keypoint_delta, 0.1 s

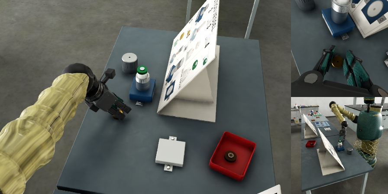R -88 763 688, 41 85 32, 62 0 -79, 34. Base. Camera 794, 0 72 70, 100 0 0

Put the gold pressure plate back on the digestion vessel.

R500492501506500491493500508 B500500500
